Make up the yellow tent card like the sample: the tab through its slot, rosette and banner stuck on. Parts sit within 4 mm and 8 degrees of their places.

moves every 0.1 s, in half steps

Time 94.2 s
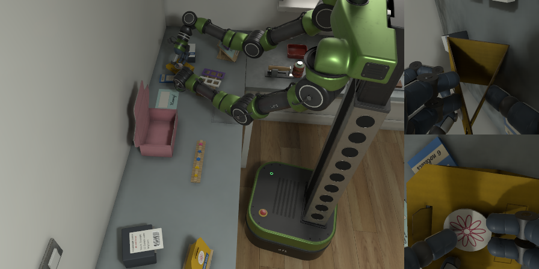C550 R469807619487599489549516586024t500479629i512520630m488520630e561760600 L475810606504535593468589468021t500521645i512480646m488485646e544767503

Rt500503499i500498499m500498499
Rt500501500i500500501m500500501
R503500495502500498500t500502500i500499500m500499500
R503502495506500497500t500502500i500498500m500498500
R503504495
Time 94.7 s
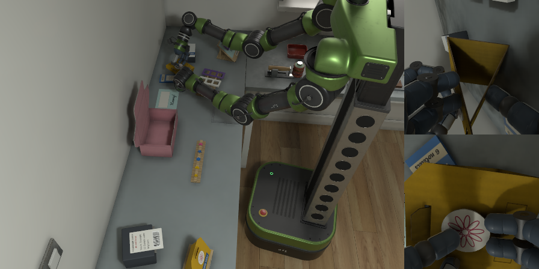C550 R469807619488599491549514586019t500482628i512519630m488519630e561760599 L475810606504535593468589468021t500521645i512480646m488485646e544767503

R501506496t500499501i500499500m500499500
R502504498i500500501m500500501
hold
Rt500498502
Rt500498502
hold
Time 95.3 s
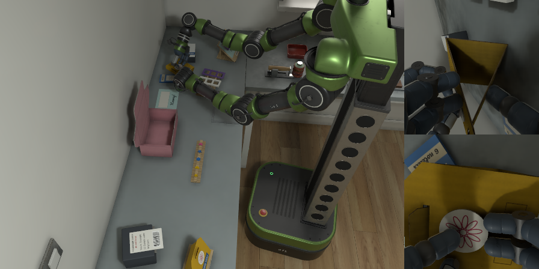C550 R469808619488599491549514586019t500482629i512518631m488518630e561760599 L475810606504535593468589468021t500521646i512481646m488486646e544767503

Rt500493502i500504500m500505500
R504502501t500490502i500506500m500506500
R505502503t500489502
R507502505t500491501
Li500511496m500506497
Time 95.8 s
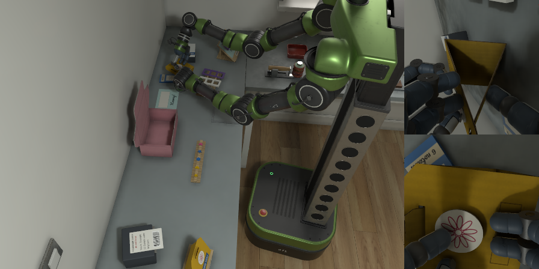C550 R469808620488599491549514586033t500473630i512524631m488523630e562760599 L475810606504536593468589468021t500521646i512481646m488487646e544767503

R504500501m500501500
Rt500498500
Rt500500501
Rt500501500
hold
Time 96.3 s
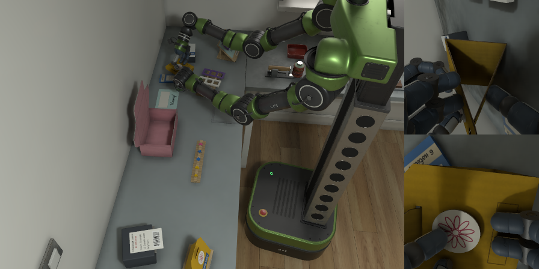C550 R470808620488599491549514586036t500471630i512524631m488524631e562760600 L475810606504536593468589468020t500521646i512481646m488486645e544767503

R504498497t500502500
R504480499t500503500
R504462501502498500500
R500454514511486505500t500502500
R498462529522474511500
